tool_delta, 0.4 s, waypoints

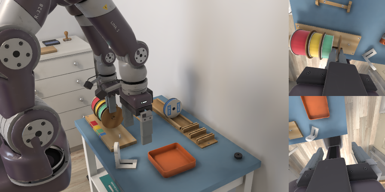R -40 438 687, 0 100 0, 49 0 -87, 94. L -159 556 1044, 1 100 0, 50 0 -87, 12. Base. Camera 681, -2 44 90, 100 5 0

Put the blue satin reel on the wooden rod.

R500500500 L536502468500501500503 B500500500
